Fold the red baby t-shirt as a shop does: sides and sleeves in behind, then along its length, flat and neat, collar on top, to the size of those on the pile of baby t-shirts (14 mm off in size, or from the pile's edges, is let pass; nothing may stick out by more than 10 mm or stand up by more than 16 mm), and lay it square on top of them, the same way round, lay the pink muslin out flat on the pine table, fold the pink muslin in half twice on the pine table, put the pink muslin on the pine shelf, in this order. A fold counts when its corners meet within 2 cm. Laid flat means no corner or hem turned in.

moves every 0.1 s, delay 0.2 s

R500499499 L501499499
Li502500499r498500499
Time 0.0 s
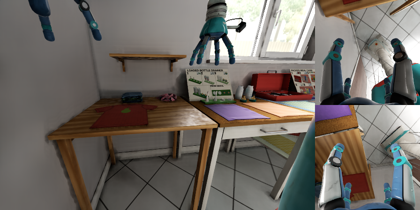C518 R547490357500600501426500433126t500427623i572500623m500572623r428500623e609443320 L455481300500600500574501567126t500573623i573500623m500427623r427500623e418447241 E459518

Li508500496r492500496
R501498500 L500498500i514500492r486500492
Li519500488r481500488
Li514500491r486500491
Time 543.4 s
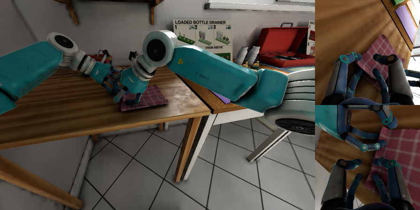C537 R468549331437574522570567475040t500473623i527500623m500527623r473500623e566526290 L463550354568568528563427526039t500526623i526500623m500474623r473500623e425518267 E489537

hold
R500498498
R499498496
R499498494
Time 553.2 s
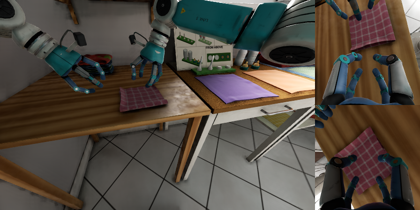C537 R487539348464593493583535544069t500458623i541500623m500541623r459500623e565500309 L448538332550582529568484429039t500526623i526500623m500473623r474500623e405523254 E489537

R497502494505485492500 L503500484510505502500
R497504494504485492500 L504499484511505502500
R497506494504485491500 L504499483511505502500
R496507494505485491500 L504500482511505502500
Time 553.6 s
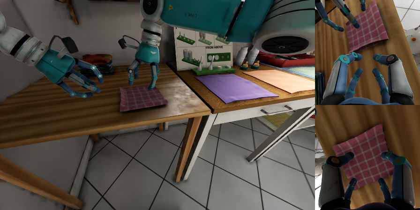C537 R486541346477597493574521564084t500452623i549500623m500549623r451500623e559495310 L449538326550578537563497422039t500526623i526500623m500473623r474500623e402528246 E489537

R496508494505485491500 L505500482511505502500
R496509495504485492500 L506500483510505502500
R496508495504487493500e486501496 L505500485509504502500
R497506496504490494500 L504500488507503502500
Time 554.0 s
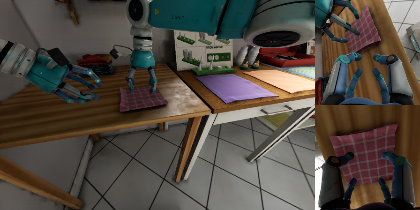C537 R484545343492600496559508580084t500452623i549500623m500549623r451500623e553493310 L451538319551573546557512419039t500526623i526500623m500473623r474500623e400533237 E489537

R499504496502493496500 L503499491505502501500
R499501498501496498500
L501499498501501500500
hold
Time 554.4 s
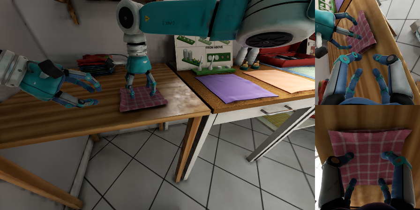C537 R484548342500600500548500588084t500452623i549500623m500549623r451500623e548493308 L453538315551569551553521418039t500526623i526500623m500473623r474500623e400535230 E489537

hold
R500501499
R500505499
R500510499
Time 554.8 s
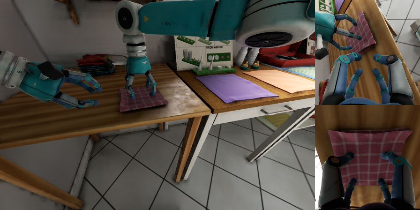C537 R483548342500600500547500588084t500452623i549500623m500549623r451500623e548493308 L453539315551569551553521418039t500526623i526500623m500473623r474500623e400535229 E489537

R501511499
R501509499
R500505499
R500502498500501500500
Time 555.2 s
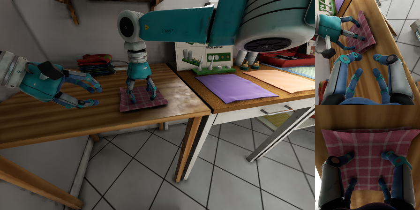C537 R484553342500600500548500588084t500452623i549500623m500549623r451500623e547494308 L453539315551569551553521418039t500526623i526500623m500473623r474500623e400535229 E489537

R501502496 L500498500
R502502494500502500500
R503501491m500499500
R504501488499502500500t500499500
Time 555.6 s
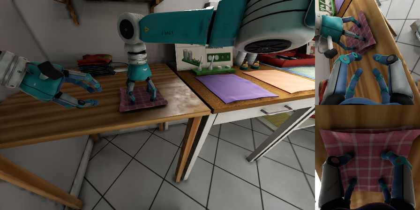C537 R484553342500600501548499588085t500452623i549500623m500550623r451500623e547495307 L453539315551569551553521418039t500526623i526500623m500473623r474500623e400535230 E489537

R505501487
R506501485499502501500
R506501483m500499500
R507501480500502500500
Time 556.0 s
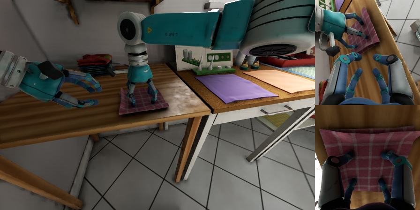C537 R485553337500600500550500586085t500451623i549500623m500549623r452500623e551497308 L453538315551569551553521418039t500526623i526500623m500473623r474500623e400535230 E489537

R507501478
R508501478499502500500r498500501e513512497
R508501479i499500500
R506501482
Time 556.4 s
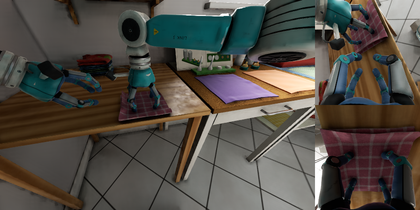C537 R488553330500600501552499585085t500451623i549500623m500549623r452500623e556499308 L453538315551569551553521418039t500526623i526500623m500473623r474500623e400535230 E489537

R505501486500501500500
hold
R502501496r497500501
hold
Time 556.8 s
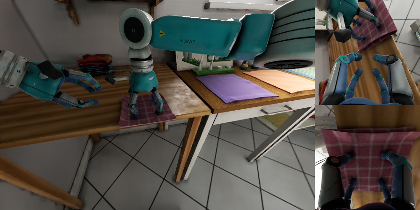C537 R490553324500600501553499585085t500451623i549500623m500549623r452500623e560502307 L453538315551569551553521418039t500526623i526500623m500473623r474500623e400535230 E489537

Rr497500500
hold
R501496499 L501499498501500500500t500502500i502500500m500498500r498500500
R501484499r497500500 L505500495505501501500
R502473499501499502500t500506500i493500500m500493500r506500500 L509501490508502502500t500504500i504500500m500496500r496500500
R503472498503496504500t500511500i488500500m500488500r511500500 L511501487510502503500
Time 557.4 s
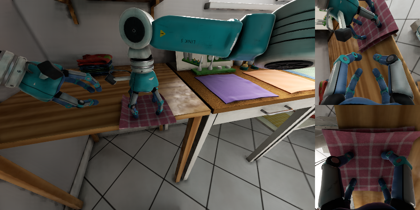C537 R490553323500600500554500584085t500451623i549500623m500549623r451500623e560502307 L453538315551569551553521418040t500527624i526500623m500473623r473500623e400536229 E489537

R507479496505493506500t500511500i488500500m500488500r512500500 L513501485510501504500
R513486493507489508500i495500500m500495500r511500500 L513502485508501504500
R518491490509487509500t500505500i495500500m500495500r505500500 L512502485506501503500
R522493487509487510500t500502500i498500500m500498500e541509493 L510501485506501503500
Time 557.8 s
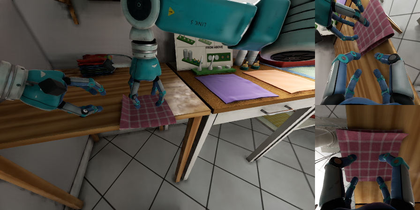C537 R491543323495600504549499587066t500460624i540500623m500539623r458500623e565499309 L458540310550564558549534420047t500530624i530500623m500470624r470500623e402539222 E489537

R525494484509487510500t500503499i495500499m500495499r503500499 L510501485506501503500
R526496483509487510500i498500500m500498500 L510502486506501503500
R525496482509487510500t500501500r502500500 L510502487506501503500
R522497482509487510500 L509502488505501504500
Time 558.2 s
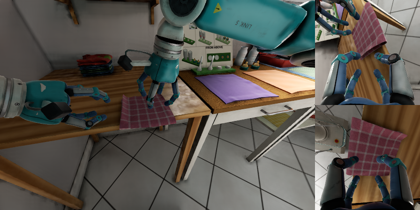C537 R500541318479597515532493595058t500465623i536500623m500535623r464500623e582502307 L462541304548561563546544423048t500530624i530500623m500469624r469500623e404541215 E489537

R519498483509487510500t500501500i497500500m500498500r502500500 L510503488505501504500t500503500i503500500m500497500r497500500
R515500484510487510500t500501500i499500500m500499500r501500500 L509504488505501503500
R512502485511488509500 L509504488504500502500i503500500
R511505484512488509500 L509505488503500503500
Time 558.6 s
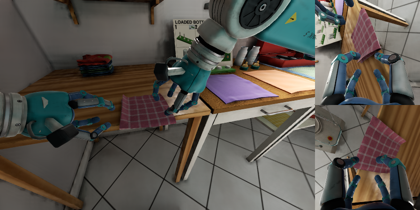C537 R509540311461590522515483597055t500466623i534500623m500534623r466500623e601504300 L466543299545558568543552426049t500531624i531500623m500469624r469500623e406543209 E489537

R510508484513488509500 L509506489503500503500
R509510484513488509500 L508507489503501503500
R507512486512489508500 L508508490503501503500
R506514489512489508500 L509510494503500502500
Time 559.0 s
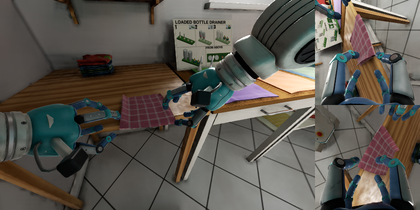C537 R514543305445579528500467594054t500467623i533500623m500533623r466500623e615506290 L470545295543556571540558429054t500533624i534500623m500466624r467500623e409544202 E489537

R503516493513489509500e517511470 L510512498503500502500
R499517498513491509500e510516471 L510513502
R495518501512493507500e503521473 L509513505
R494515503509496506500e498522476 L507510507
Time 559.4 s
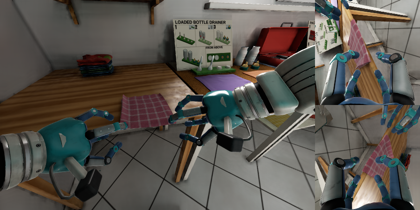C537 R516549301431566531490449586054t500467623i533500623m500533623r466500623e625509278 L474550292542555573538562432054t500533624i534500623m500466624r466500623e413545198 E489537

R495510503506498504500e496519480 L505507506
Re497510489
R499500500
R500499500500500500500
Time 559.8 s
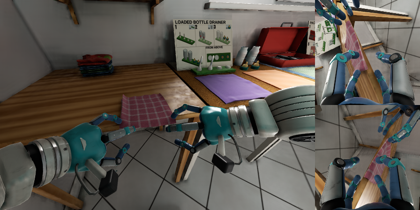C537 R514556301423555533489437577054t500467623i533500623m500533623r466500623e625517268 L477555295541555573537563432054t500533624i534500623m500466624r466500623e415546199 E489537

hold
L500499500
R498499500500499499500 L501499501
R494501503501496497500e494502508 L504499505501501501500
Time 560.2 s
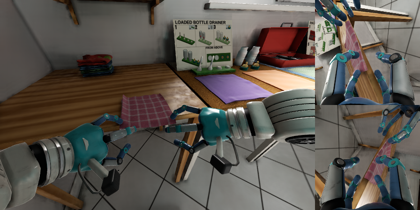C537 R513556302423554534488437577054t500467623i533500623m500533623r466500623e625518267 L477555295541555573537563432054t500533624i534500623m500466624r466500623e415546199 E489537

R489502505501495496500t500502500i497500500m500497500r502500500e489505510 L507500509501501502500t500499500i499500500m500501500r501500500
R487501507t500505499i492500498m500492498r508500498e486510506 L508500511
R487499507501499499500t500501500i499500500m500499500r501500500e486512503 L508499511t500498499i498500499m500503499r502500499
R488497506t500504499i494500499m500494499r506500499e488509504 L508498510t500493498i491500498m500509498r509500498
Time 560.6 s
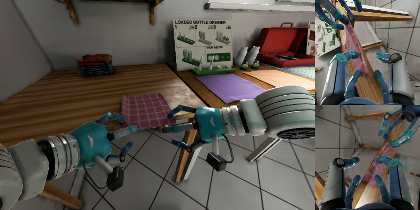C537 R511557303424557531483437575053t500467623i533500623m500533623r467500623e622519270 L479556297541555573536564432053t500533624i534500623m500466624r467500623e417546201 E489537

R491496505t500500501i500500501m500500501r500500501e491504506 L506498508t500494500i495500500m500506500r505500500
R495496504t500504501i497500501m500497501r503500501e496500504 L503498504i496500500r504500500
R500497503t500504501i496500501m500497501r503500501e500498503 L499498501t500497501i497500501m500504501r503500501
R502496503t500505500i495500500m500495500r504500500e502497502 L497497501t500495500i496500500m500505500r504500500
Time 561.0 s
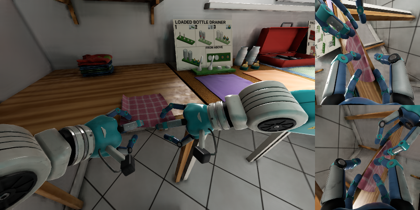C537 R506557305424557530482436575044t500471623i528500623m500528622r472500622e617522272 L482556302541555573535564432042t500528622i528500622m500472622r472500622e420547206 E489537

R503496503t500511500i492500500m500489500r510500500e503496502 L495497501t500492500i490500500m500508500r510500500
R504495503t500506500m500495500r505500500e504495502 L495497500t500495500i495500500m500506500r507500500
R504497503t500510500i489500500m500490500r510500500e504496502 L495498500t500490500i490500500m500511500r509500500
R504498503i494500500m500494500r508500500e503496502 L495499500t500495500i492500500m500506500r505500500
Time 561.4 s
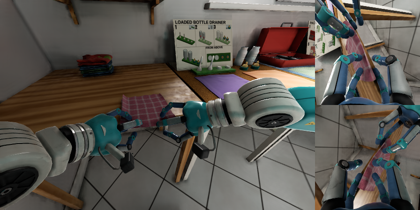C537 R506556307424557530482436575033t500477624i523500623m500523623r476500623e617522273 L481556302541555573535564432031t500522623i524500623m500477623r477500623e419546207 E489537

R504498503t500506500i494500500m500494500r506500500e503496501 L495499500t500495500i495500500m500506500r505500500
R504499503t500506499i493500499m500494499r506500499e503497501 L495499500t500495500i494500500m500506499r505500500
R503500502t500506499m500494499r506500499e502498500 L496500500t500495500i494500500m500506500
Rt500505500i494500500m500494500r506500500e501499500 Lt500494499m500506499r505500500
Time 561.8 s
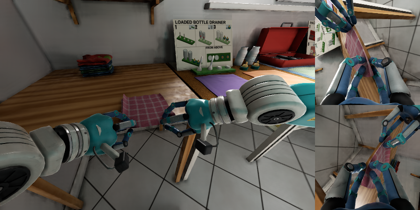C537 R508556308424557530482436575015t500487624i515500624m500515624r485500624e619520274 L479556302541555573536564432015t500514623i515500623m500485624r485500623e417546206 E489537

Rt500504500i495500500m500494499r505500500 Lt500494499i493500499m500506499r505500500
Rt500505500i494500499m500492499r507500499 Lt500493499i492500499m500507499r505500500
Rt500506499i492500500m500491498r508500498 Lt500495499i491500498m500508499r506500499
Rt500507499i491500501m500495498r509500499 Lt500498498i496500498m500503498r507500499
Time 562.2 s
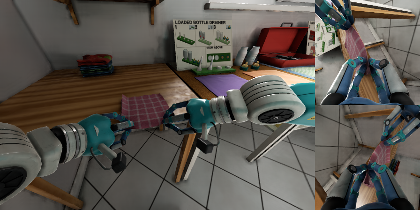C537 R509556309424557530482436575008t500491624i510500624m500512625r488500625e619519274 L478556302541555573536564432008t500510624i512500625m500489624r489500624e416546206 E489537

Rt500503498i489500499r507500499 L500500501500500500500r509500499
Rt500509495i487500493m500486493r512500493 Lt500494497i491500496m500508496
Rt500515491i478500488m500477488r520500487 Lt500489495i483500492m500517492r513500492
Rt500520489i472500482m500470482r526500482 Lt500484492i476500486m500524487r519500486
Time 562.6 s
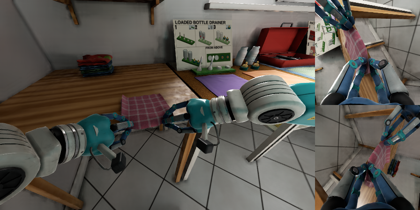C537 R509556309424557530482436575008t500492626i507500628m500513626r489500627e619519274 L478556302541554573536564432009t500511624i512500626m500489625r491500625e416546206 E489537

Rt500519489 Lt500482490i473500483m500527483r522500483
L499501501t500483490
Lm500526484
hold
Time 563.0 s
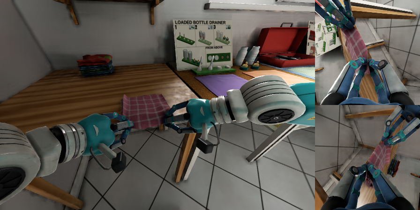C537 R509556309424557530482436575002t500493625i506500627m500509625r490500625e619519274 L478555302542554573536564432005t500509624i510500625m500490625r492500625e416546206 E489537

hold
R501494499498501502500 L499497499499499500500
R502487498497502503500 L499490497498499498500
R502480499495505504500 L499482497496498496500i475500484
R502475500492507504500 L498475499494497495500
R501472503490508503500 L498471503492496494500
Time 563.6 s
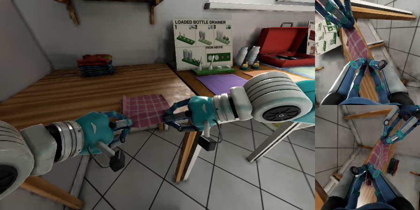C537 R509553308423556530485438577002t500494625i505500627m500509625r491500625e620519274 L478553301542554573538562432004t500508624i509500625m500490625r492500624e416546206 E489537

R500471506489508501500 L498471506491496493500
R499471508489508500500 L497472508492496493500
R499472509490508501500 L496473509492496494500
R498473511491508501500 L496473511492496495500
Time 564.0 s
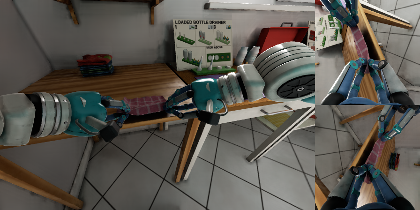C537 R509542310424558530497450586002t500494625i505500627m500509625r491500625e619518275 L478542303544558569547550428004t500508624i509500625m500490625r492500624e419546212 E489537

R498474513492507500500 L496474513493496495500
R498475515492507500500 L496475515493496495500
R498476517492507501500 L495475517493496495500
R498476518492507501500 L495476517494496496500
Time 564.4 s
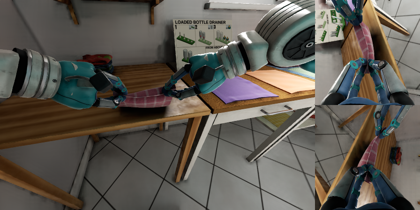C537 R507531315427561531506461592001t500494625i505500627m500509625r491500625e616515282 L476532308546561565555539426004t500508624i509500625m500490625r492500624e423545224 E489537

R497477518494506500500 L495476517495497497500
R497477518495505500500 L495477517496497497500
R497478519496505500500 L495478518496497498500
R497479519496505499500e488491515 L495478518496497498500
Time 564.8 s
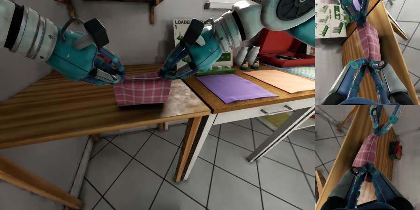C537 R506522322429563531515471594001t500494625i505500627m500509625r491500625e612511289 L475522316546563562560529425004t500508624i509500625m500491625r492500624e427541237 E489537

R497479520496504499500 L495478519496498498500
R497479520497503500500 L494479519497498499500
R497479520497503500500 L494479520498498499500
R497480520498503499500 L495480520498498499500
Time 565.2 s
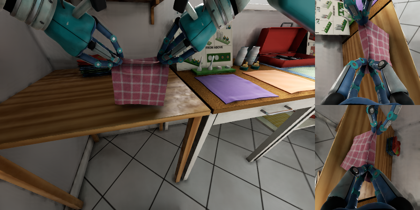C537 R504514330431565531520477595001t500494625i505500627m500509625r491500625e606507296 L473514324547565560563523426004t500508624i509500625m500491625r492500624e429535248 E489537

R497480521499503499500 L495480520
R497480521499502500500 L494480520499498500500
R497481521499502500500 L494480520
R497480521499502499500 L494480520499499500500
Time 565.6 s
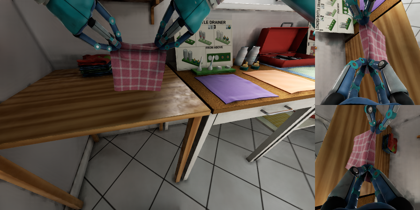C537 R502506339432566531524479595001t500494624i505500627m500509625r491500625e602501301 L471506333546566559565521427004t500508624i509500625m500491625r492500624e429528258 E489537

R498479520499503499500 L494479519499499500500
R498478519 L494478518499499500500
R498478519500502500500 L495478518
R498479517500502500500 L495479516
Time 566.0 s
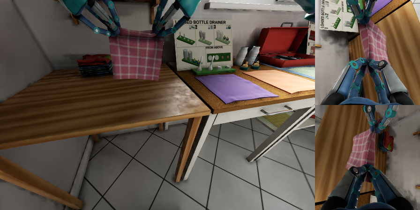C537 R500499348433567532526481595001t500494624i505500627m500509625r491500625e597495306 L469499341546567559566519427004t500508624i509500625m500491625r492500624e429520266 E489537

R498480515501503499500 L495479514
R499482512 L495482511
R500487509 L496487508
R501492505500501500500 L497492504
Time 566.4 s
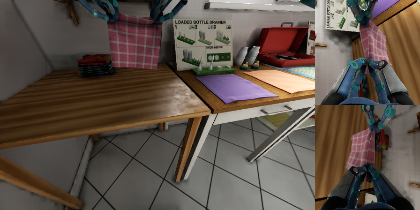C537 R498491355434567534528481594001t500494624i505500627m500509625r491500625e593489310 L468491348546567559566519427004t500508624i509500625m500491625r492500624e429511273 E489537

hold
L498498499
L498498499
hold
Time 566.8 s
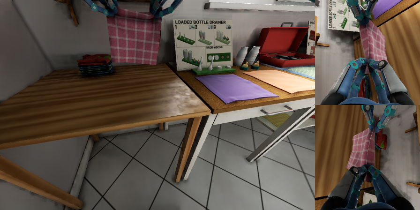C537 R498488356433567534529481594001t500494624i505500627m500509625r491500625e591487311 L467489350546567559566519427004t500508624i509500625m500491625r492500624e429508275 E489537

hold
hold
hold
hold
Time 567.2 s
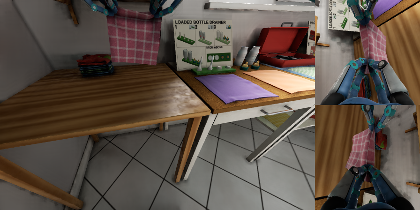C537 R498488356433567534529481594001t500494624i505500627m500509625r491500625e591487311 L467488350546567559566519427004t500508624i509500625m500491625r492500624e429508275 E489537

hold
hold
hold
hold
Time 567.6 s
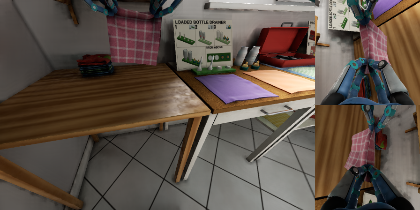C537 R498488356433566534529481594001t500494624i505500627m500509625r491500625e591487311 L467488350546567559566519427004t500508624i509500625m500491625r492500624e429508275 E489537

hold
hold
hold
hold
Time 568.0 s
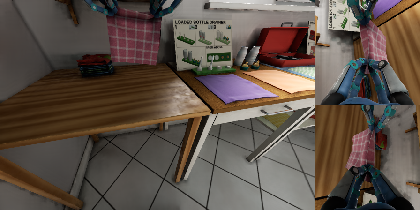C537 R498488356433566534529481594001t500494624i505500627m500509625r491500625e591487311 L467488350546567559566519427004t500508624i509500625m500491625r492500624e429508275 E489537

hold
R502498500
R502496500 L498496499
R502492500e502491500 L498492499e498493500
R502487500e504483499 L498487498e498488499
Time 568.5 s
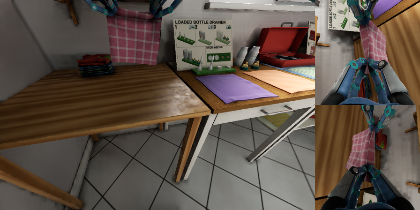C537 R498488357433566534529481594001t500494624i505500627m500509625r491500625e591487311 L467488350546567559566519427004t500508624i509500625m500491625r492500624e429508275 E489537

R502482499e504477499 L499482498e499483498
R502479499e504474499 L499479498e500480498
R502476500e504471499 L498476499e500477499
R502473500e503469500 L498473499e500475500
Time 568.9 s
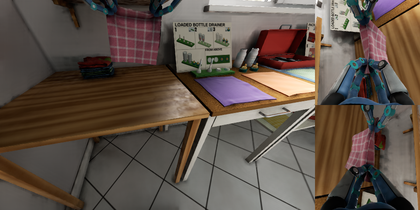C537 R498488357433566534529481594001t500494624i505500627m500509625r491500625e592485311 L467488350546567559566519427004t500508624i509500625m500491625r492500624e428507275 E489537

R502474500e503471499 L498474499e500476500
R502475500e502473499 L499475499e499477500
R502477500e502476499 L499477499e499479499
R502480499e502477499 L498479498e499480499
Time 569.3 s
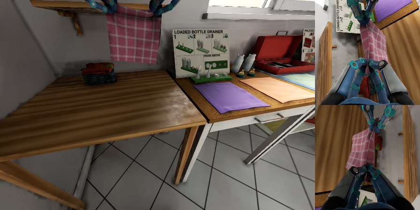C537 R498487357433566534529481594001t500494624i505500627m500509625r491500625e593482311 L467487350546567559566519427004t500508624i509500625m500491625r492500624e429506275 E489537

R502480499e502477499 L498479498e500481499
R502479500e502478499 L498479499e500481499
R502480500e501479499 L498480499e499481499
R502480500e502479499 L498480499e499481498
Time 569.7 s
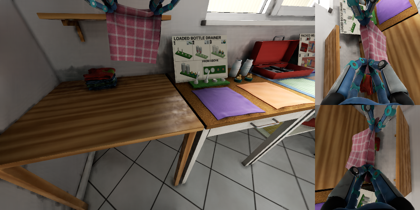C537 R498486357434567534529481594001t500494624i505500627m500509625r491500625e593480311 L467486350546567559566519427004t500508624i509500625m500491625r492500624e429506275 E489537

R502480500e502478499 L498480498e499480498
R502479499e502476499 L499478498e500479499
R502479499e502477499 L499478499e500479499
R502478500e502476499 L498478499e499479499
